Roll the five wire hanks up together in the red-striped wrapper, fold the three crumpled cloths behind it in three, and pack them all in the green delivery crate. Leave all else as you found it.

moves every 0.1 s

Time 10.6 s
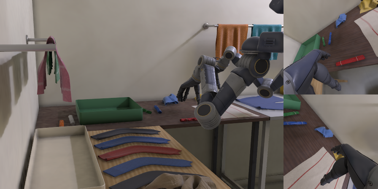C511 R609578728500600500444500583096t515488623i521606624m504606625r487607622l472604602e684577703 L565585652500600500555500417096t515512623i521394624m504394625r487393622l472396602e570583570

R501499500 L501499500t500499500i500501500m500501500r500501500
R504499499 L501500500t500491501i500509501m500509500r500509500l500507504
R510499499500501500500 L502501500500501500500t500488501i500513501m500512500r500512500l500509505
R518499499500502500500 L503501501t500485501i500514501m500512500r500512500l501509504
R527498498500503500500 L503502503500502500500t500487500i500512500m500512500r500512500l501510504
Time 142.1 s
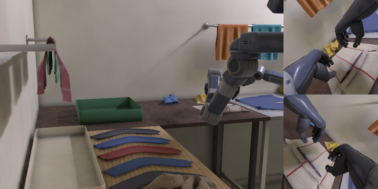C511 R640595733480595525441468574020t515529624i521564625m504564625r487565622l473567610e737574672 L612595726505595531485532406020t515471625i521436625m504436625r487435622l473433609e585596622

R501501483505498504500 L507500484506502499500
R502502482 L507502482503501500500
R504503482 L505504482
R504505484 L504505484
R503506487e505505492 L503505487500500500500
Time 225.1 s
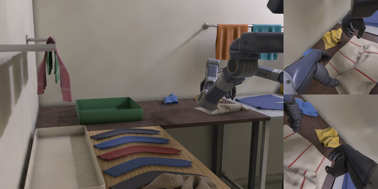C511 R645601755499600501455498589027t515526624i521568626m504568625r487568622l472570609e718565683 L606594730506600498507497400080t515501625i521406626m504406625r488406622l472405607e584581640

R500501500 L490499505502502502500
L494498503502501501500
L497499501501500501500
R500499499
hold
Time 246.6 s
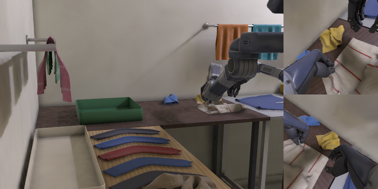C511 R650598761474595483443500582026t515526625i521567625m504567625r487568622l472570609e719564683 L610604746501600492514492401000t515461625i521450625m505452626r488453621l473451610e594572651

L503486492504500500500
L503485492504500501500e494503496
L503486490504499501500
L504488489504499500500
L504488489504499500500
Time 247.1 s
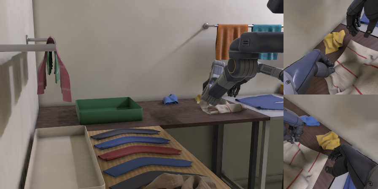C511 R650598761474595483443500582026t515526625i521567625m504567625r487568622l472570609e719564683 L612597742500600500515500401000t515461625i521450625m505452626r488453621l473451610e591576647

L504489488504499501500
L505490487504499501500
L505492486504500501500
L505492485505499501500
L505493485505499500500
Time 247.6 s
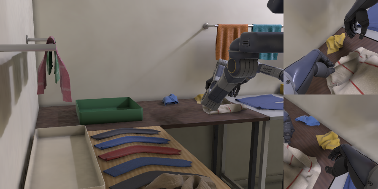C511 R650598761474595483443500582026t515526625i521567625m504567625r487568622l472570609e719564683 L615592735498600509517509402000t515461625i521450625m505452626r488453621l473451610e590581643

L505493485505499500500
L505494485504499501500
L505496486503499501500
L504497488503499501500
L503497491
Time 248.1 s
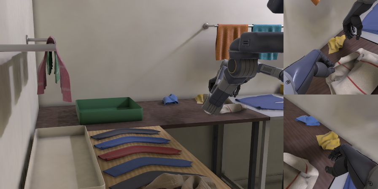C511 R650598761474595483443500582026t515526625i521567625m504567625r487568622l472570609e719564683 L617590729497599516518516403000t515461625i521450625m505452626r488453621l473451610e590586638

L502498494501500500500
L501499497501500500500
hold
hold
hold
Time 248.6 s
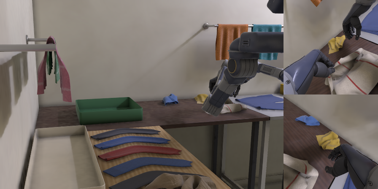C511 R650598761474595483443500582026t515526625i521567625m504567625r487568622l472570609e719564683 L618590727497598517518517403000t515461625i521450625m505452626r488453621l473451610e590587637

hold
hold
hold
hold
hold
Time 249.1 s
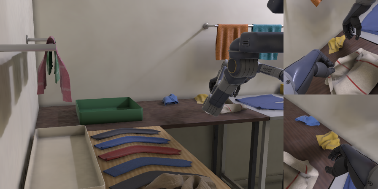C511 R650598761474595483443500582026t515526625i521567625m504567625r487568622l472570609e719564683 L618590727497598517518517403000t515461625i521450625m505452626r488453621l473451610e590587637

hold
hold
hold
hold
hold
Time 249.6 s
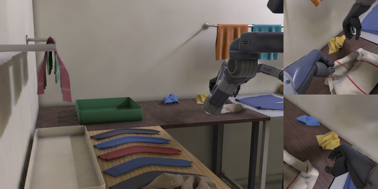C511 R650598761474595483443500582026t515526625i521567625m504567625r487568622l472570609e719564683 L618590727497598517518517403000t515461625i521450625m505452626r488453621l473451610e590587637

hold
hold
hold
Rt500493499i500508500m500508500r500508499l500508500 L500500497501500500500
R500499498500499500500t500491499i500510500m500510500r500509499l500509500 L501500495
R500499498500497499500 L502501493502500500500
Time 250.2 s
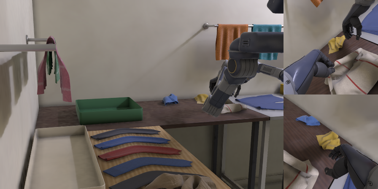C511 R650598760474595482443500582038t515520624i521573625m504573625r487575621l472576609e719564683 L618590727497598518518518403000t515461625i521450625m505452626r488453621l473451610e590588636

R499498498501497499500l500503500 L502501491503500501500
R498497497501496499500 L503502489504500501500
R499498497501495499500 L504502488505500501500
R499498497501494499500 L504503487505500501500
R498497496502494499500 L504503486505500501500
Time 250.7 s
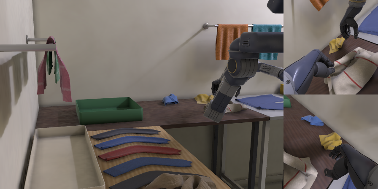C511 R650597760478596482435500576045t515517624i521577625m504577625r487577621l472579609e718562684 L620591721495596526518527405000t515461625i521450625m505452626r488453621l473451610e591593629

R497496496502493499500 L504503487505500501500
R498497496502492499500 L504503487505500501500e500509485
R498497496502492499500 L504505487505500501500
R498497496502492499500 L504505488505499501500
R498496496502492498500 L504506488504499501500
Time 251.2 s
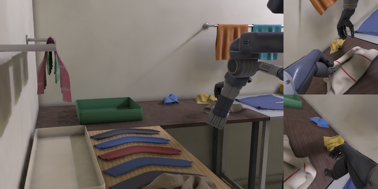C511 R649596758483597483424498565045t515517624i521577625m504577625r487577621l472579609e716561685 L623594715493593535518536408000t515461625i521450625m505452626r488453621l473451610e593599620

R498497496502492498500 L504506488504499501500
R497497496502492499500 L504506488505499501500
R498497496502493499500 L504506488505500501500
R498496495502493499500 L503506489504500500500
R498497495502492498500 L503506491503500500500
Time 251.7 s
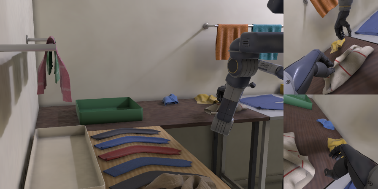C511 R648594756488598484416498554045t515517624i521577625m504577625r487577621l472579609e714559686 L625597709492590542518543412000t515461625i521450625m505452626r488453621l473451610e596604609

R498497496502492498500 L503507492503500501500
R498497496501492499500 L502507493503500501500
R498497496501493499500 L502507493
R499497496502493499500 L502506494502500500500
R499497496502494499500 L502506494502500500500
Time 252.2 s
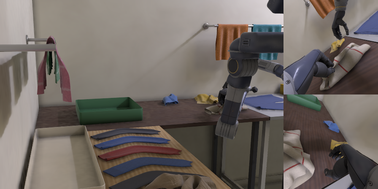C511 R647593755492599486409499542045t515517624i521577625m504577625r487577621l472579609e712556687 L626601707491588546518547413000t515461625i521450625m505452626r488453621l473451610e599606601

R498498497501495499500 L501506494502500501500
R498498497501496499500 L501506495502500501500
R499498497501497499500 L501505496502500500500
R500499498501498499500 L501504496
R500499498500498500500
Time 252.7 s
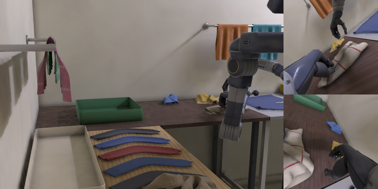C511 R646593754495599487406500535045t515517624i521577625m504577625r487577621l472579609e710555688 L627604705490587549517550415000t515461625i521450625m505452626r488453621l473451610e602607594

R500499499500499500500
R500499499
hold
hold
R500499498t500503500i500497500m500497500r501498500l500498500 L500500498
Rt500504500i500498500m500499500 Lt501490496i500503499m500500499r499495501l499495500
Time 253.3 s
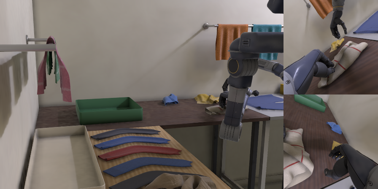C511 R646593754495599487406500535045t515517624i521577625m504577625r487577621l472579609e710554688 L627604705490587549517550415000t515461625i521450625m505452626r488453621l473451610e602607594

R499500497500499499500t500502500i500498500m500498500 Lt500503498i500492500m499489500r499489501l497484501
Rt500503500i500498500 L500500498t500511499i500485501m500486500r500484501l499479501
R498500496t500499500i501500500m500501500e501497501 L500500497499500500500t500514500i500483500m500484500r501489499l500486500
R498500495501500498500t500504500i500498500m500499500 L500500497i500489500r501491499l502495499
R498500496501499498500t500499500i500501500m500500501 L501500498t500504500i500496499m500495500r500495500l501499499
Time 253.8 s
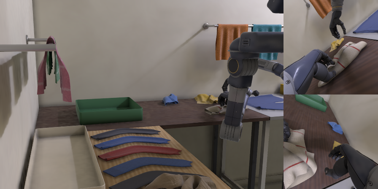C511 R646593753496599487406501534040t515520624i521574625m504575625r488575621l472578609e711554688 L627604704490587548517549415021t515471624i521435626m504436625r488437621l471432610e602607593

R497500495500499498500 L500501498499500500500
R497500495500499498500i500501500 L500501497
R497501494501498498500 L500500497499500499500
R497501493501498498500 L501501496498500499500
R496501493500499497500 L501501496497500500500
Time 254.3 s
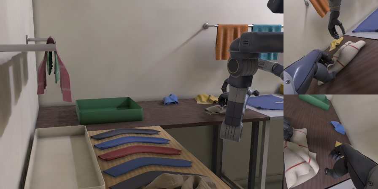C511 R645594751501599488405504531040t515519624i521574625m504575626r488575621l472578609e710554688 L627605703491588546518547414025t515473624i521433625m504433625r487433622l472431609e602607593

R495501493500499497500 L501502495496500499500
R495501492501498497500 L501503495496500499500
R495501491501498496500 L501503494495500499500
R495501491500498496500 L501503494495500499500
R495501491500498497500 L501503494494500499500
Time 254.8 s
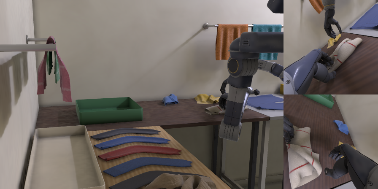C511 R642595748507599489405510529040t515519624i521574625m504575626r488575621l472578609e709554688 L628607700492592539518540410025t515473624i521433625m504433625r487433622l472431609e602607595

R495502492501498497500 L500503493494500499500
R495502491501498496500 L500502493495500499500
R494502491501497496500 L500501493496500499500
R494501491500497496500 L500499493497500499500
R495501491500498496500 L498497493497500499500
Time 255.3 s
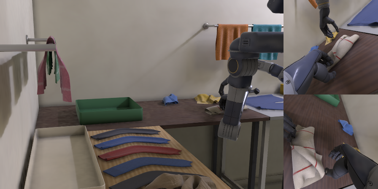C511 R639596743515598490404517524040t515519624i521574625m504575626r488575621l472578609e707555687 L628608696494595530519530407025t515473624i521433625m504433625r487433622l472431609e601606597

R495502491501498496500 L496494494497500498500
R495502491501498496500 L494491495497501498500
R495502492501498497500 L493487496497503497500
R495501492501498497500 L491484497498503495500
R496501492500498497500 L489482499498503495500
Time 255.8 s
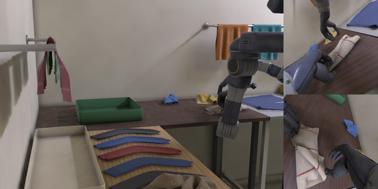C511 R637598740522597492405523521040t515519624i521574625m504575626r488575621l472578609e705555687 L625604694499597525518525405025t515473624i521433625m504433625r487433622l472431609e599606599

R496501493500498497500 L487482500497504495500e487496516
R497501494 L485484503497504494500e484495518
R497501494500499498500 L482486506497503494500e485494517
R497501495500499498500 L481488509496503494500
R497500495501499498500 L480489512496504494500
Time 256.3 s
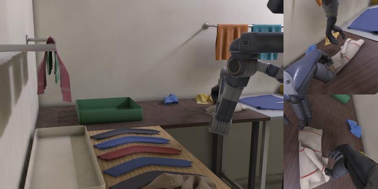C511 R635599736527596493406527518040t515519624i521574625m504575626r488575621l472578609e703555687 L617595696511597520514518403025t515473624i521433625m504433625r487433622l472431609e592603608

R498500496501499498500 L478490513497504494500
R499500496 L478490514497503494500
R499500496500499499500 L481491512497502495500
L485493509497502496500
R500500497500500499500 L489495506498502497500
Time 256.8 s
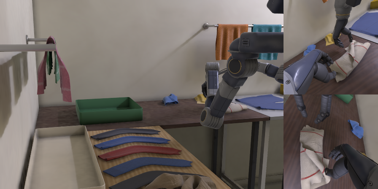C511 R634599735529595494406530517040t515519624i521574625m504575626r488575621l472578609e702555687 L606590703523597512509510401025t515473624i521433625m504433625r487433622l472431609e584598616

R500500498500500499500 L493496504499501498500
L497498502
hold
hold
hold
R500500498501499499500t500501500i500499500m500498499r500497500l500497500
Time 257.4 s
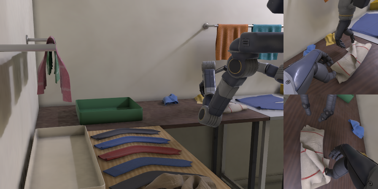C511 R634599735530595494406531517040t515519624i521574625m504575626r488575621l472578609e701554687 L604589704525596510508509401025t515473624i521433625m504433625r487433622l472431609e583597618

R499501498501497498500t501506500i500497500m500497499
R497503498501495497500t500501500i500499500m500499500
R497504497501494495500t500505500i500497500m500498500
R496506497502493493500t500501500i500499500m500499500
R495507497503491493500t500506499i500496499m500498499
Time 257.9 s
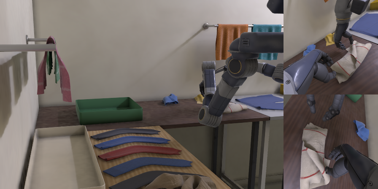C511 R632601734538592500408538509033t515524624i521571625m504572625r488572621l472575609e696553687 L604589704525596510508509401025t515473624i521433625m504433625r487433622l472431609e583597618

R497508497502492494500t500498500i500501500m500500501
R498507497502494495500m500500501
R499507498501496497500
R500507499501497498500
R502508499m500500499
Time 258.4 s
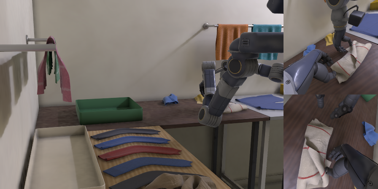C511 R631606734545589507411545500034t515522624i521572625m504572626r488572621l472575609e691552686 L604589704525596510508509401025t515473624i521433625m504433625r487433622l472431609e583597618

R502507499
R502506500
R502505499
R501504499
R501502499
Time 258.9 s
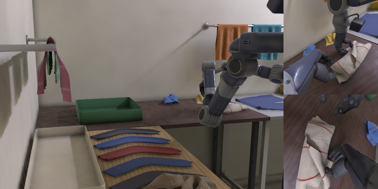C511 R632609734546589507411546500035t515522624i521572625m504572625r488572621l472575609e692554685 L604589704525596510508509401025t515473624i521433625m504433625r487433622l472431609e583597618

hold
hold
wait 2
R503500500t500504500i500495500m500496500r500496500l501495500
R505501501
R505501501i500495500m500496500r500496500l500495500
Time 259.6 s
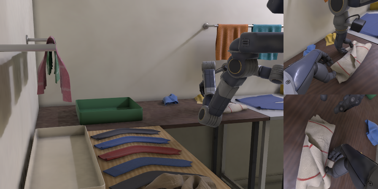C511 R633610734545589507411546500028t515525624i521568625m504569625r488569621l473571609e692554685 L604589704525596510508509401025t515473624i521433625m504433625r487433622l472431609e583597618

R505501501t500503500i500495500m500496500r500496500l500495500
R505501501i500495500m500496500r500496500l500495500
R505500501t500503500i500495500m500496500r500496500l500495500
R504500500t500503500i500495500m500496500r500496500l500495500
R503500500t500503500i500495500m500496500r500496500l500494500
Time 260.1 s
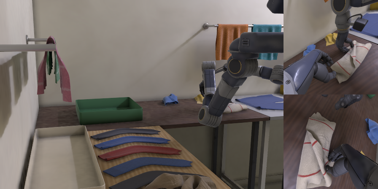C511 R635610735545589507411545500018t515529624i521561625m504563625r488563621l472563609e694555686 L604589704525596510508509401025t515473624i521433625m504433625r487433622l472431609e583597618

R502499500t500503500i500495500m500496500r500496500l500494500
R502499500t500504500i500495500m500496500r500496500l500494500
R502499500i500495500m500496500r500496500l500494500
R502499500t500504500i500494500m500496500r500496500l500494500
R501499500t499504500i500494499m500495500r500496500l500494500
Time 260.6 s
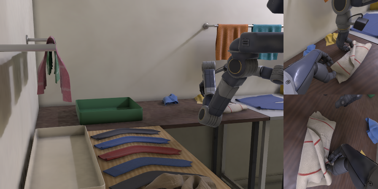C511 R636610736545589507411546500006t516534624i521553626m504556625r488557621l472554610e694555686 L604589704525596510508509401025t515473624i521433625m504433625r487433622l472431609e583597618

R500499500t499504500i500493498m500495500r500496500
R500499500t500504500m500495500r500496500
R500498500t500505500m500495500r500496500
Rt500506500m500495500r500496500l501499500
Rt500507499r500496500
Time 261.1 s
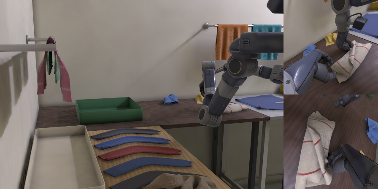C511 R635610736545589507411545500000t514537625i521550625m504548625r488551621l472549610e693554686 L604589704525596510508509401025t515473624i521433625m504433625r487433622l472431609e583597618

Rt501508499r500496500
Rt501506499i500499500
Rt501510497i499496499m500498499
Rt502515494i499492497m500496498
Rt502518493i499490496m501495497
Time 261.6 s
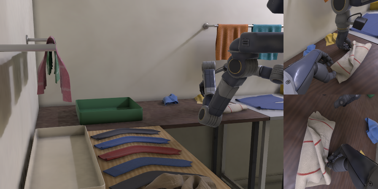C511 R635610736545589507411546500000t514540625i521551626m504547625r488547621l473549610e693554686 L604589704525596510508509401025t515473624i521433625m504433625r487433622l472431609e583597618

Rm501496498
hold
Ri498490496
R501498499500501501500
R501496499500502501500e501496502
R501494498500503501500
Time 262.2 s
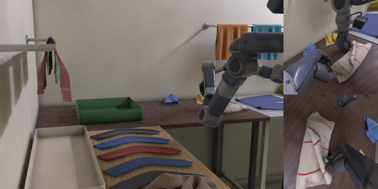C511 R635609736545589506411545502000t514541625i522552626m504547625r488547621l473549610e694554686 L604589704525596510508509401025t515473624i521433625m504433625r487433622l472431609e583597618

R501492498500503501500
R502492497499504502500
R502491498499504502500
R502491498500504502500
R502490497500505502500
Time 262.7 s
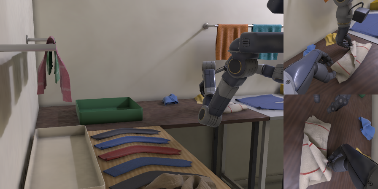C511 R636605736542591502410542508000t514541625i522552626m504547625r488547621l473549610e697553687 L604589704525596510508509401025t515473624i521433625m504433625r487433622l472431609e583597618

R503490496499506503500
R504490496500507504500
R504490495500507505500
R505489495500508506500
R506488494500510507500
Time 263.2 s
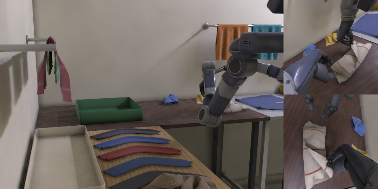C511 R637599733533594496408533521000t514541625i522552626m504547625r488547621l473549610e704556687 L604589704525596510508509401025t515473624i521433625m504433625r487433622l472431609e583597618

R507489494500510507500
R507489494500510507500
R507489493501510508500
R507491493501510508500e522509495
R508493492501510508500
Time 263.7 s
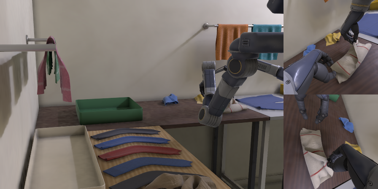C511 R641594730518598493410520539000t514541625i522552626m504547625r488547621l473549610e716561685 L604589704525596510508509401025t515473624i521433625m504433625r487433622l472431609e583597618

R509495491502511509500
R510497491503511509500
R511498490503511509500
R511498490504511510500 L500499499
R510498490504511510500
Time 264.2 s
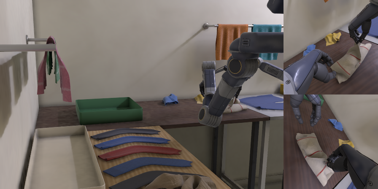C511 R645593726501600496417503556000t514541625i522552626m504547625r488547621l473549610e728572678 L604589704525596510508509401025t515473624i521433625m504433625r487433622l472431609e583597618

R509499490503510508500
R508499492503509507500
R506499494502507506500
R504499495501504504500
R502499497501502502500
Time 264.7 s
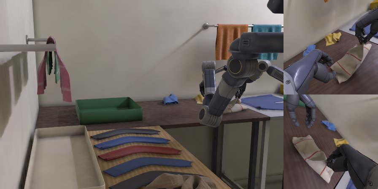C511 R648593722488599502427490568000t514541625i522552626m504547625r488547621l473549610e733580669 L604589704525596510508509401025t515473624i521433625m504433625r487433622l472431609e583597618

hold
hold
hold
R501500497500501500500
R502501496501503501500
R504503495502505502500
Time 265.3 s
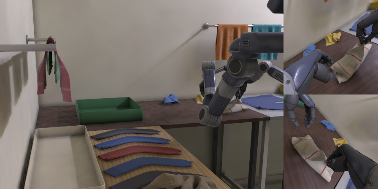C511 R649593722486599504430488570000t514541625i522552626m504547625r488547621l473549610e734582667 L604589704525596510508509401025t515473624i521433625m504433625r487433622l472431609e583597618

R506503494503507504500
R507504492504509505500
R507505490505510505500
R507506490505510505500e502518474
R507506491504510505500
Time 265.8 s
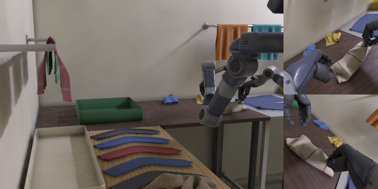C511 R652596718479597514445476580000t514541625i522552626m504547625r488547621l473549610e735591655 L604589704525596510508509401025t515473624i521433625m504433625r487433622l472431609e583597618

R506506492504509504500
R505506493504508503500
R504507494504507502500
R503507495504506502500
R502507496504505502500
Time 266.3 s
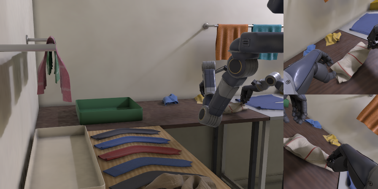C511 R654599716476594524457468584000t514541625i522552626m504547625r488547621l473549610e732600641 L604589704525596510508509401025t515473624i521433625m504433625r487433622l472431609e583597618

R502507495504505502500
R503508495503505501500
R502508496503504501500
R501506496503504501500
R502505497503504501500
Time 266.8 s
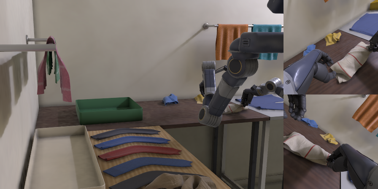C511 R655604714476592532466461585000t514541625i522552626m504547625r488547621l473549610e726605628 L604589704525596510508509401025t515473624i521433625m504433625r487433622l472431609e583597618

R501503497502502501500
R501502498501501501500
hold
hold
hold
R501500499
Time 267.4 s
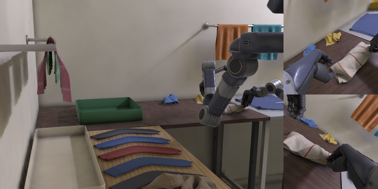C511 R655605714476591534468459585000t514541625i522552626m504547625r488547621l473549610e723606623 L604589704525596510508509401025t515473624i521433625m504433625r487433622l472431609e583597618

hold
R503501499
R504501499
R505502499
R505502499
